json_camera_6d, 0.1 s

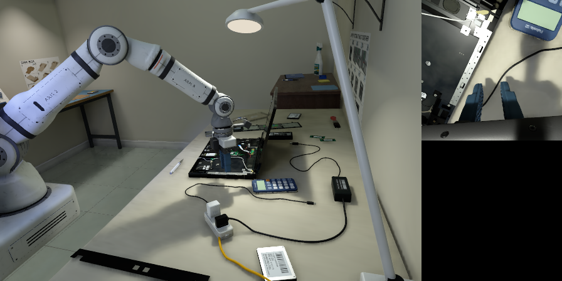R 54 92 984, 9 93 35, 33 31 -89, 24. Base. Camera 505, -9 -93 -35
{"arm": {"position": [0.054, 0.092, 0.984], "rotation": [0.940, -0.196, 0.279, 0.329, 0.305, -0.894], "gripper": 0.024}, "base": [0.000, 0.000, 0.000]}

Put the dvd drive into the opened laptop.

{"arm": {"position": [0.052, 0.098, 0.976], "rotation": [0.996, -0.093, -0.007, 0.026, 0.351, -0.936], "gripper": 0.024}, "base": [0.000, 0.000, 0.000]}
